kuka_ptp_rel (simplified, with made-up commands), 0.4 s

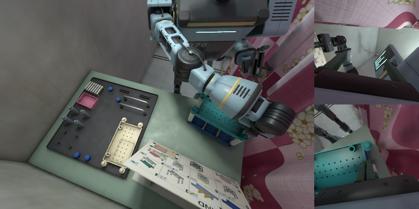R joints 119 -15 -92 37 -70 94 85, 537 109 145, -23 12 -97, 54 84 -2, 2. L joints -24 4 3 143 -11 52 104, 253 223 224, 55 -24 80, -81 9 58, 110. Torso joints 431. Base. Camera 741 -231 741, -46 -4 -89, -2 100 -3

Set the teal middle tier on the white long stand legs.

R: PTP_REL {A1 -0.16, A2 0.47, A3 0.16, A4 0.63, A5 0.01, A6 -0.40, A7 -0.45}
R: GRIP(40.4)
L: PTP_REL {A1 0.05, A2 0.01, A3 -0.01, A4 0.01, A5 -0.01, A6 -0.06, A7 0.01}
